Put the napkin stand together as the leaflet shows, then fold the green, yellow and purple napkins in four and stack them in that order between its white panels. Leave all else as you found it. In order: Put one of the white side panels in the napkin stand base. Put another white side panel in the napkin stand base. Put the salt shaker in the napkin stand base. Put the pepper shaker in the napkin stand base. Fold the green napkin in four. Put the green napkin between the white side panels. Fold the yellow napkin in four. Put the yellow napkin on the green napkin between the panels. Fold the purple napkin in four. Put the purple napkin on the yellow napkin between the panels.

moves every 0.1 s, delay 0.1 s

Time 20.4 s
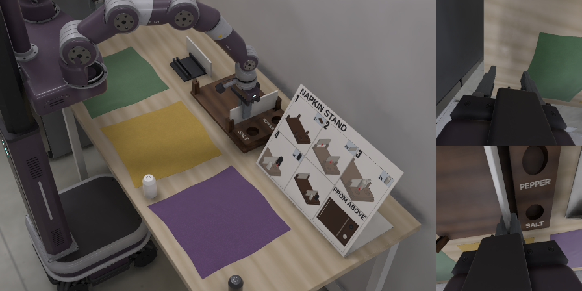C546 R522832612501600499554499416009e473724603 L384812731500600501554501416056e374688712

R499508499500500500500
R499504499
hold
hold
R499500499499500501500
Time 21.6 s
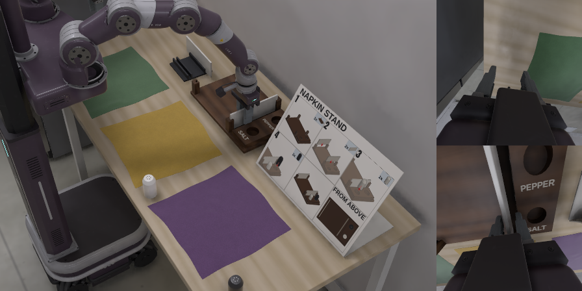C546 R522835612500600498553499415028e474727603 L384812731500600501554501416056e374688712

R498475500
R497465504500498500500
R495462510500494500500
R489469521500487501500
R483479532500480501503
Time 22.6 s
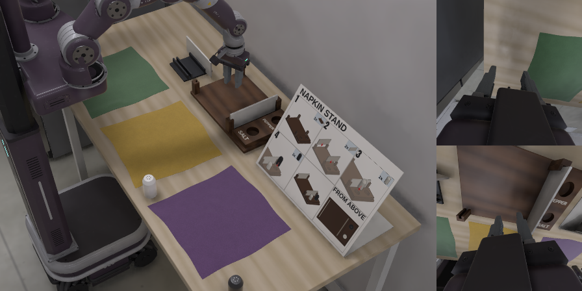C546 R511814636501600498587498451031e463710616 L384812731500600501554501416056e374688712

R477493546501472501503
R477493546501472501500
R477493546501472501500
R477493545501472501500
R477493545501472500500
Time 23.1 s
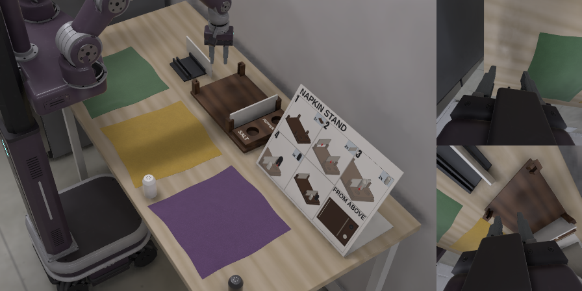C546 R497811663501600499600500506034e454709632 L384812731500600501554501416056e374688712

R478493544501473500500
R480493540501475501503
R485495530501481501500
R490497519501488500500
R495498508501494500500
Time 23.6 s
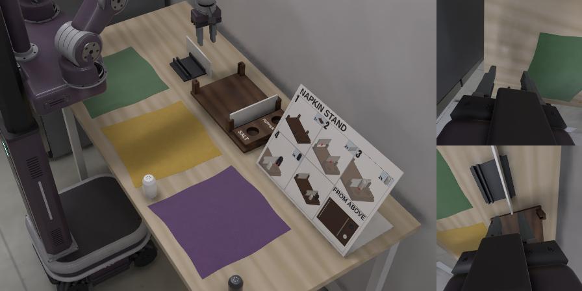C546 R488808684500600499588500548037e448712642 L384812731500600500554501416056e374688712

R498499501
hold
hold
hold
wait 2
R500499498
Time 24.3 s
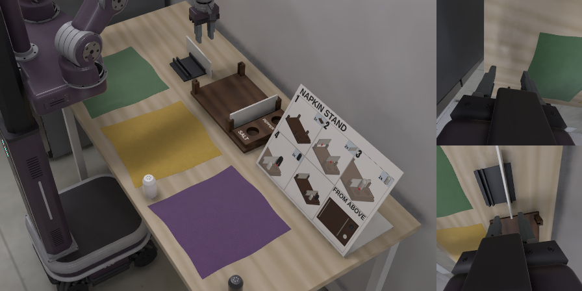C546 R487807686500600500586500551037e448713642 L384812731500600500554500416056e374688712

hold
R500500498
hold
hold
R499506500500500500497
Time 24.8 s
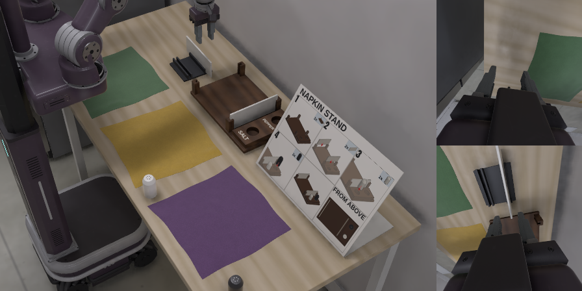C546 R487808685500600500586500551037e448713642 L384812731500600500554501416056e374688712

R498515501500500500493
R497527503
R497537505
R497540504
R498538502
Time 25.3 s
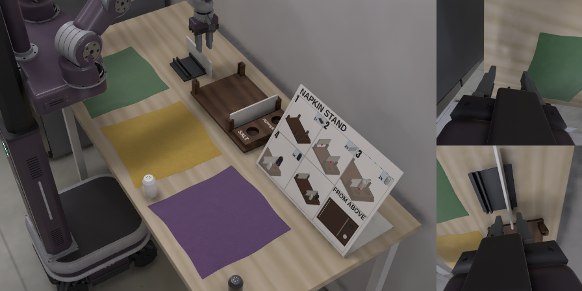C546 R486821687500600499586501551030e449721645 L384812731500600501554501416056e374688712

R499533501
R499529499501500500497
R500521499
R500513499
R500505499501500499500
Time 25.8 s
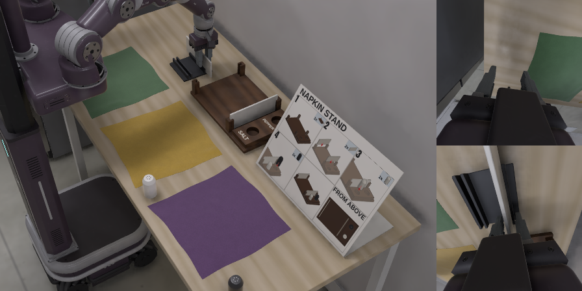C546 R486837688500600499586501551027e451735648 L384812731500600500554501416056e374688712

hold
hold
R500499499500500500472
hold
hold
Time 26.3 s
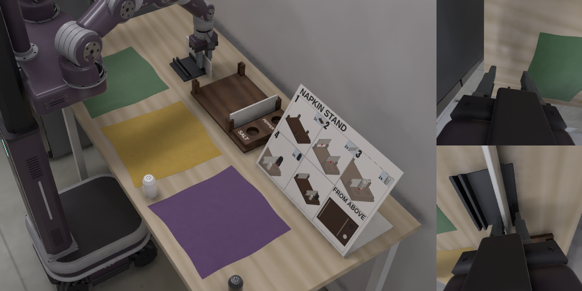C546 R486838688500600500586500551011e451736648 L384812731500600500554501416056e374688712

hold
hold
hold
R499494499
R499487499
R500475499
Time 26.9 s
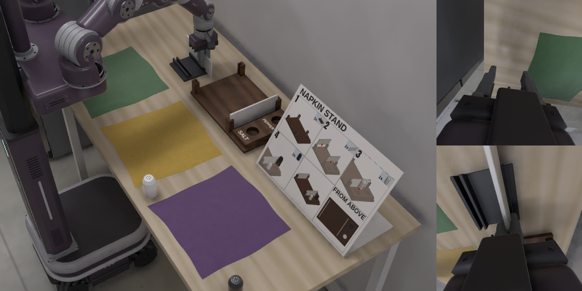C546 R486835688500600500586500551009e451734647 L384812731500600500554501416056e374688712

R500464498
R500457497500502500500
R501457494500505500500
R503467487500511501500
R505480480499518501500
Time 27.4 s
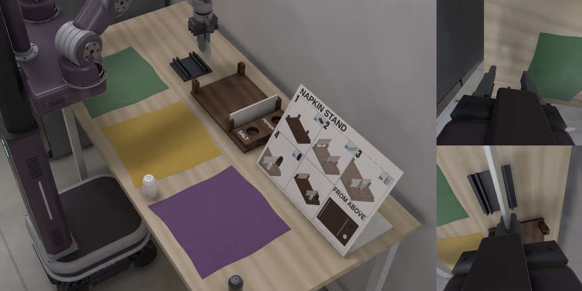C546 R486816686501600500590499543009e449717643 L383812731500600500554500416056e374688712

R506491474499524500500
R507497471500528500500
R508499470500529500500
R507500469499529500500
R507500470499528500500
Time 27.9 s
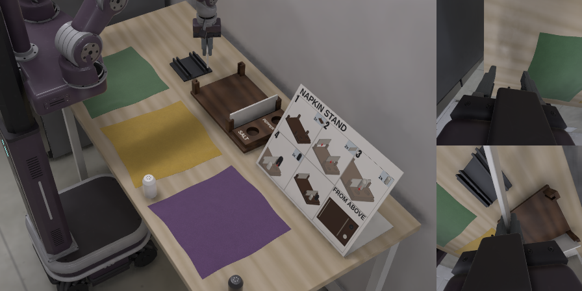C546 R490814671500600500600500494009e452711636 L384812731500600500554500416056e374688712

R507500470500528500500
R507500470500529500500
R507500470500528500500
R507499470500528500500
R507500470499528500500
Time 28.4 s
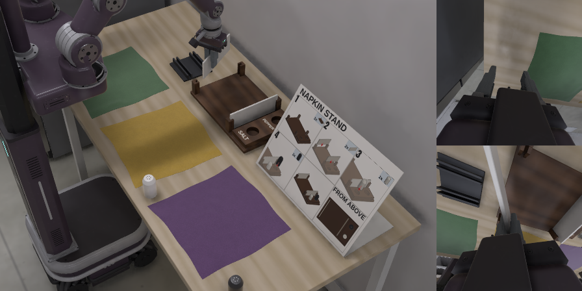C546 R494815657500600500586500448009e454708629 L384812731500600500554500416056e374688712

R507500471499527500500
R506500474500525500500
R504500480500519500500
R502500487499512500500
R501500494
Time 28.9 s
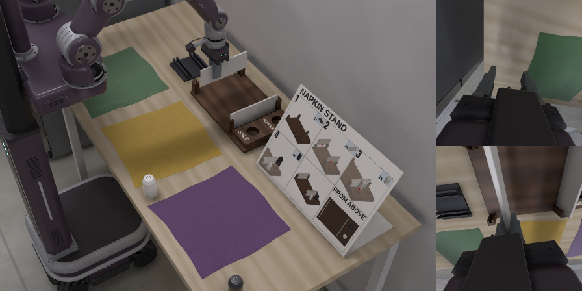C546 R497815643500600500554500416009e457706621 L384812731500600501554501416056e374688712

hold
R500499499500500499500
hold
hold
hold
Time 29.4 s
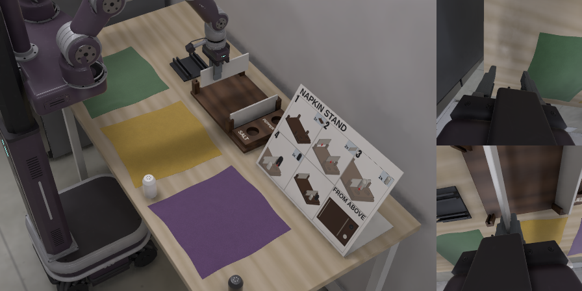C546 R497815643500600499553499415009e457706621 L384812731500600501554501416056e374688712

hold
R497500507501500500500
R495501515502500499500
R492504527502500497500
R490506535502500496500
R491507533502500496500
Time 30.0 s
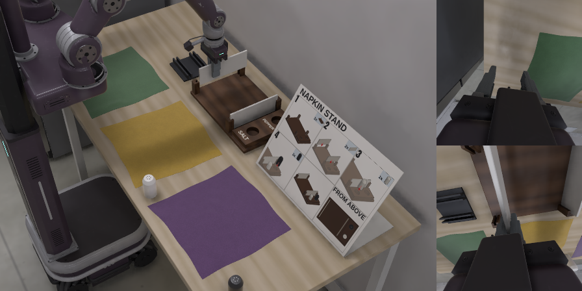C546 R495817651503600501553499415009e455708627 L384812731500600501554501416056e374688712

R493507524503500497500
R496506513
R498504503
R499501499
hold
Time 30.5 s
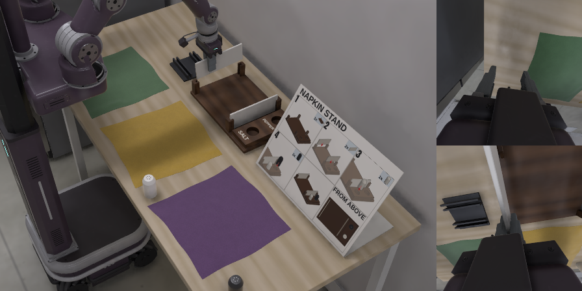C546 R493820661506600504553500415009e454710630 L384812731500600501554501416056e374688712

hold
hold
hold
R499503499499499500500
R499506499
R499506499
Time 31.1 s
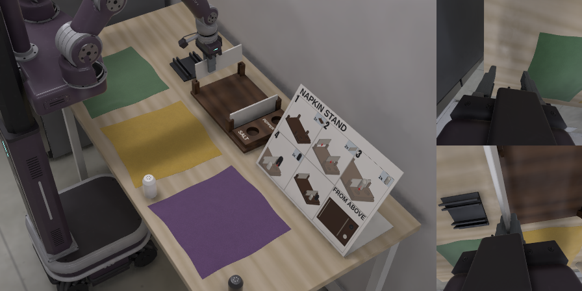C546 R492822661506600503554499416009e454712631 L384812731500600501554501416056e374688712

R498505498
R497503498
R497501497499500500500
R498501498499500501500
R499501498499500502500
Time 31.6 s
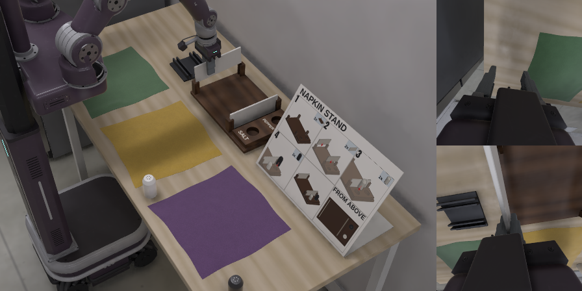C546 R492824660506600502554499416009e454713632 L384812731500600500554501416056e374688712

R499501499499500502500
hold
R499500500499500501500
R500500499499500502500
R500500499
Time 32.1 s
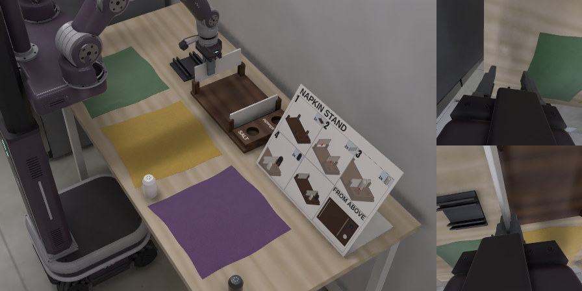C546 R492825660503600500554498416009e455714632 L384812731500600501554501416056e374688712

hold
hold
R500504499
R500509499
R499515499
